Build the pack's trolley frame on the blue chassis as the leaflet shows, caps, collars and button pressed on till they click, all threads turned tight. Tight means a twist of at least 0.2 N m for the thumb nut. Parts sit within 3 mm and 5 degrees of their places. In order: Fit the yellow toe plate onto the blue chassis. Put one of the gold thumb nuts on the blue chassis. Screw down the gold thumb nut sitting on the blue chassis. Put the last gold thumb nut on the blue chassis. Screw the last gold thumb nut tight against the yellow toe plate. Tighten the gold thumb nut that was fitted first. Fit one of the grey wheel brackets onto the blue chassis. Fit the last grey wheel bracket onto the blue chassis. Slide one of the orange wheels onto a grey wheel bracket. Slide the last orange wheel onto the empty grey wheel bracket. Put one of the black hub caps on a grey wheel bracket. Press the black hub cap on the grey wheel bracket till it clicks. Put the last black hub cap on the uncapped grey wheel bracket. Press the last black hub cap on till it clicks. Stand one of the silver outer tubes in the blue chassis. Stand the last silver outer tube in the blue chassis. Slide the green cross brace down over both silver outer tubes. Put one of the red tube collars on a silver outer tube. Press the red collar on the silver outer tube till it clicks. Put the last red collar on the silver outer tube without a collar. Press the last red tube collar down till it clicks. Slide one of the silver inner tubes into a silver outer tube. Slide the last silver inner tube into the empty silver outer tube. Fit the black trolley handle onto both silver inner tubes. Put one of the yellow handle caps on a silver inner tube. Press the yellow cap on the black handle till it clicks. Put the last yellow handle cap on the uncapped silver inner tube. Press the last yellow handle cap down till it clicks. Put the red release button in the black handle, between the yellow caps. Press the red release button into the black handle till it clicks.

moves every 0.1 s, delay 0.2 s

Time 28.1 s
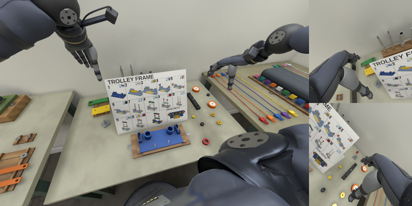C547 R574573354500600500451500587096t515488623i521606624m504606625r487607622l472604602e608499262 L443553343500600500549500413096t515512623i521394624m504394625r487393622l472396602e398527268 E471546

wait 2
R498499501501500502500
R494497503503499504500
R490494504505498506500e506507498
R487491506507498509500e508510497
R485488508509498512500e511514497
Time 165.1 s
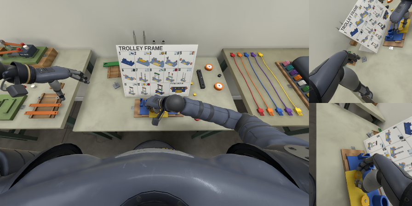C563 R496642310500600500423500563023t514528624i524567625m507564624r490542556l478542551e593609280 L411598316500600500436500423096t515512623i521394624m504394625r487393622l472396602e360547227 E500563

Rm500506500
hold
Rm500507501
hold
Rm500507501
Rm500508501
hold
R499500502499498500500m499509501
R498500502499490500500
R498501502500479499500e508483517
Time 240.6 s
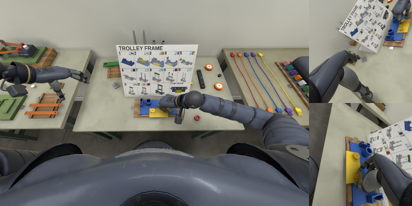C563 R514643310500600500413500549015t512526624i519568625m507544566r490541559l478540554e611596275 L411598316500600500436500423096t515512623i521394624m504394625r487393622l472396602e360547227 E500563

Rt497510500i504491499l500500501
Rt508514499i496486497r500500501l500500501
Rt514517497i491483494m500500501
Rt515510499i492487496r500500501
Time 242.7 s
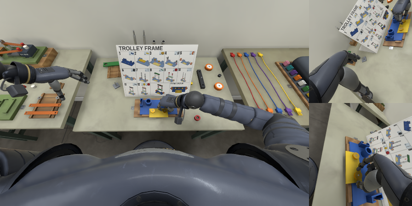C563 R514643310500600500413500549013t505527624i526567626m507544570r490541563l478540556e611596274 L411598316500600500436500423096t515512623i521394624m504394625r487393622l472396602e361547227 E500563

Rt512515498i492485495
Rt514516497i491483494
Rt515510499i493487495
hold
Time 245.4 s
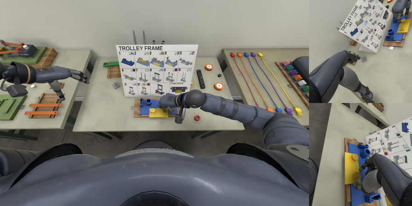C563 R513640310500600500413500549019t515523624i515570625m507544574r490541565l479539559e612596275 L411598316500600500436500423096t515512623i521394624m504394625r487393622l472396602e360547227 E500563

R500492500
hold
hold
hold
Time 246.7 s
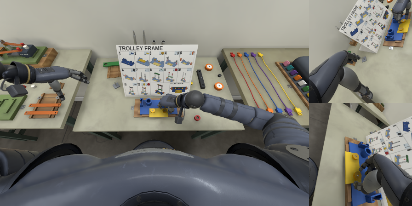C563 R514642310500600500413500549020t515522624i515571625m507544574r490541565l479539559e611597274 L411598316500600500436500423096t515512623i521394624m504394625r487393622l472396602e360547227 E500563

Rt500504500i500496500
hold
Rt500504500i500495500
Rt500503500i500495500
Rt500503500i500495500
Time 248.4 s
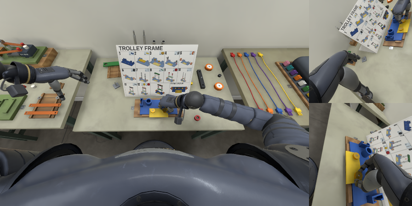C563 R513643310500600500413500549010t515529624i516564625m507544568r491541560l479540555e611597274 L411598316500600500436500423096t515512623i521394624m504394625r487393622l472396602e361547227 E500563

hold
Rm500500497r500501498l500501498
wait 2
Rt501509497i502491497m500500502r500500501l500499501
Rt500496500i500504500m500500503r500499503l501499502
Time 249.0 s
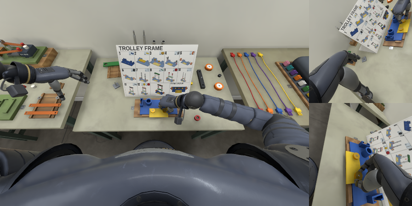C563 R513643310500600500413500549010t515529624i515563625m507544563r490542556l478541551e611597274 L411598316500600500436500423096t515512623i521394624m504394625r487393622l472396602e361547227 E500563

Rt498495500i501505500m500500504l501499503
Rt493497500i506503500m500500503r500499503
Rt488502500i512498500m500500503r500500502l500500502
Rt486506500i514494500r500500502l500500502
Rt490508500i509492500m500500502
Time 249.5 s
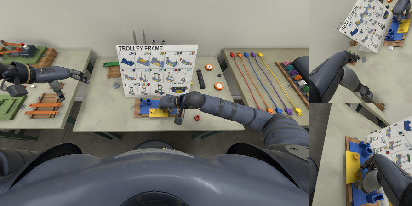C563 R514643310500600500413500549016t513525624i517567625m507544567r490540560l479540554e611597274 L411598316500600500436500423096t515512623i521394624m504394625r487393622l472396602e360547227 E500563

Rt499510500i501490499r500500501
Rt509515498i494486496r500500501l501500501
Rt513517497i491483494m500500501
Rt515510498i493487495r500500501
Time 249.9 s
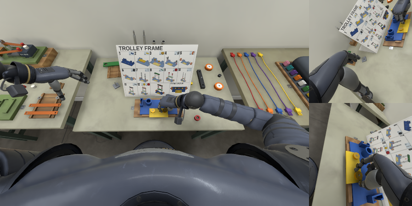C563 R514643310500600500413500549004t500533624i530560625m507544569r490541561l479540556e611597274 L411598316500600500436500423096t515512623i521394624m504394625r487393622l472396602e360547227 E500563

hold
Rt515511498m500500501
Rt515512497i494486494l500500501
Ri493486494
Rt516513496
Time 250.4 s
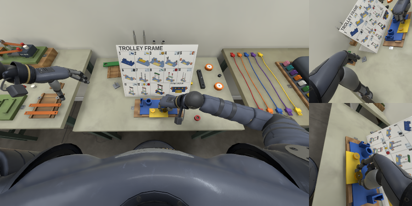C563 R513643310500600500413500549002t503535624i527559625m507544571r490541563l479540557e611597274 L411598316500600500436500423096t515512623i521394624m504394625r487393622l472396602e360547227 E500563

Rt516514495i494485493
hold
Rt517515495
Rt510496501i497503500
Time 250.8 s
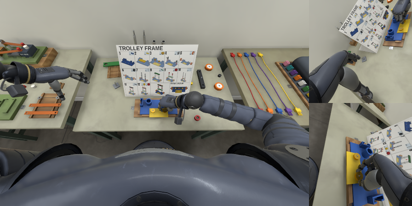C563 R513643310500600500413500549004t503533623i523561626m507544571r490541563l479540557e611597274 L411598316500600500436500423096t515512623i521394624m504394625r487393622l472396602e361547227 E500563

Rt510493501i498506500r500500501
Rt508493501i498506500
Rt500497501i503502500
Rt493501500i508499500
Rt489505500i511495500
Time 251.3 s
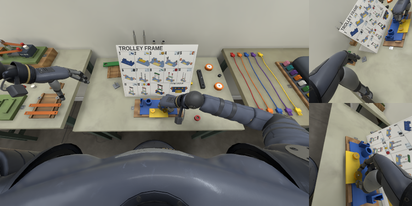C563 R514643310500600500413500549013t510527624i519566625m507544571r490541563l479540557e611597274 L411598316500600500436500423096t515512623i521394624m504394625r487393622l472396602e360547227 E500563

Rt490507500i510494500
Rt497509500i503492499
Rt506513499i496488497
Rt513517498i492483495
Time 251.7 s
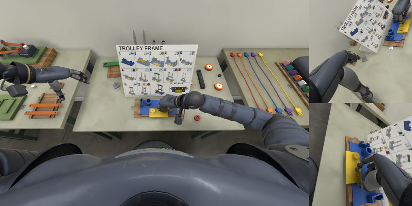C563 R514643310500600500413500549009t500529624i530563625m507544571r490541564l479540558e611597274 L411598316500600500436500423096t515512623i521394624m504394625r487393622l472396602e360547227 E500563

Rt515510499i492486496
hold
Rt514510498i493487495
hold
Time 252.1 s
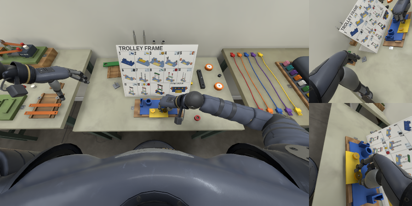C563 R513643310500600500413500549000t503535624i529558625m507544571r490541564l479540558e611597274 L411598316500600500436500423096t515512623i521394624m504394625r487393622l472396602e361547227 E500563

Rt514511497i494486494
Rt515512497
Rt515512496
Rt516513496
Ri495486493
Rt511515496i495485493
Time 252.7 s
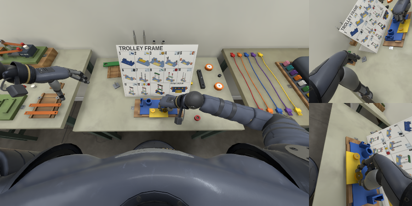C563 R513643310500600500413500549003t503534623i525560626m507544571r490541564l479540558e611597274 L411598316500600500436500423096t515512623i521394624m504394625r487393622l472396602e361547227 E500563

Rt509508498i497492496
Rt505497501i500501500
Rt504493501i501506500
Rt505493501i499506500
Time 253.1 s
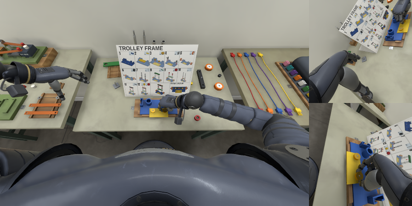C563 R513643310500600500413500549004t502534622i523561625m507544571r490541564l479540558e611597274 L411598316500600500436500423096t515512623i521394624m504394625r487393622l472396602e361547227 E500563

Rt506494501i496504500
Rt508496500i494502500
Rt508498500i493501500
Rt499501500i501500500
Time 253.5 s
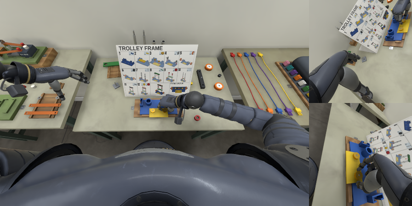C563 R514643310500600500413500549015t508526624i521567625m507544571r490541564l479540558e611597274 L411598316500600500436500423096t515512623i521394624m504394625r487393622l472396602e360547227 E500563

Rt501500500i499501500m499500502r500500501l500500501
Rt502500500i499501500m499500503r500500502l500500502
Rt504497500i497504500
R500493500i497504500
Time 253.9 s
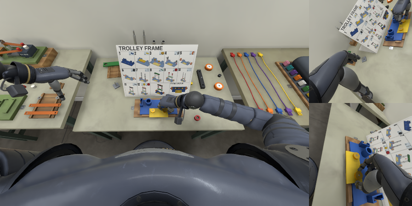C563 R514643310500600500413500549016t512525624i518568625m506544572r490540564l479540558e611597274 L411598316500600500436500423096t515512623i521394624m504394625r487393622l472396602e360547227 E500563

R500484500i497504500l500499500
R500480500i499501500
R500481500
R500487500499500500500
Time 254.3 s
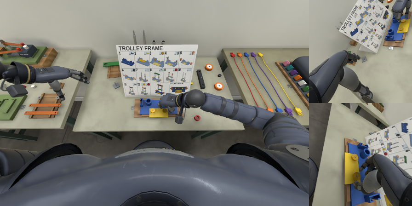C563 R513639310500600500413500549021t515522624i514572625m506544574r490541566l479539559e611596275 L411598316500600500436500423096t515512623i521394624m504394625r487393622l472396602e360547227 E500563

hold
R500499500
hold
hold
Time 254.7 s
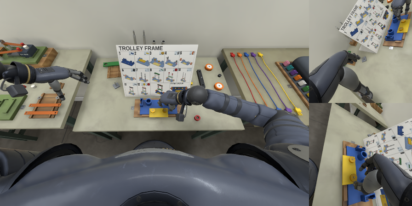C563 R513634310500600500413500549021t515522624i515572625m506544574r490540566l478539559e612594277 L411598316500600500436500423096t515512623i521394624m504394625r487393622l472396602e360547227 E500563

Rt500498501i500502501
Rt500490502i500512502
Rt500478502i500524501
Rt500471499i500529498
Rt500475497i500521496
hold
Ri500504499
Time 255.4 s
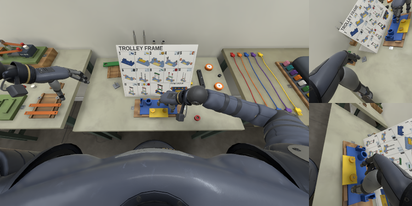C563 R513634310500600500413500549045t515507626i515590627m506544574r490540566l478539559e612594277 L411598316500600500436500423096t515512623i521394624m504394625r487393622l472396602e360547227 E500563

hold
hold
R494495512500503499500t500507501i500486502e492499512 L499489501499501499500
R487490524500506498500t500511502i500489502 L498476502498501499500
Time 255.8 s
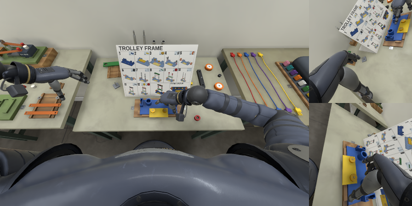C563 R514634310500600500413500549072t515488623i515606624m506544574r490540566l478539559e612594277 L411598316500600500436500423096t515512623i521394624m504394625r487393622l472396602e360547227 E500563

R480488530503509497500t500514501i500488501 L498466503
R476488529506512496500t500512497i500489491 L500462501500499501500
R478488523508513495500t500510493i500489489 L502466498501500501500
R482489515509514494500t500511486i501490483 L502476497501500501500
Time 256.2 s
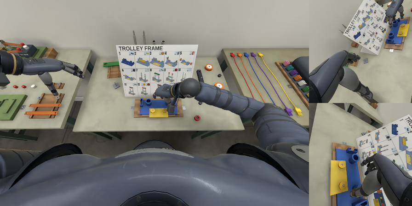C563 R507631320503600502419502558053t515500625i515592626m506544574r490540566l478539559e604595284 L410587316501600498436499423096t515512623i521394624m504394625r487393622l472396602e360547228 E500563

R485490511509514494500t501511490i500498499 L501487498501500500500
R487490509508512494500t500511497i501491498m500500498r500500498l501501499
R493494505505507496500t500502495i500499496m500500501r500500501l501500500
Rt500504497i501495497m500499500r499500500
